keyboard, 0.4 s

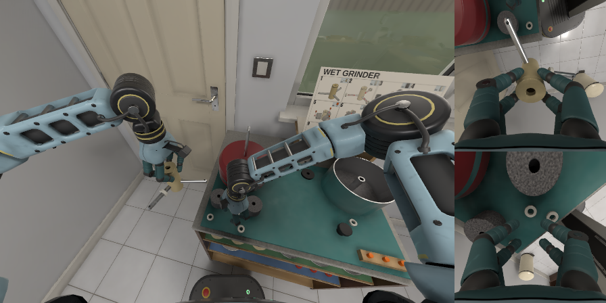R 22 545 212, -5 100 -2, 50 0 -86, 31, tips 19 -24 131, 19 24 131, -19 23 131, -19 -23 131. L -163 353 253, 0 100 0, -39 0 -92, 18, tips 19 18 130, 19 -17 130, -19 -16 130, -19 16 130. Base. Camera 1443, 0 73 68, 100 0 0

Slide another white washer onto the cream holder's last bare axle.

R> d1 f32 q1 L> x15
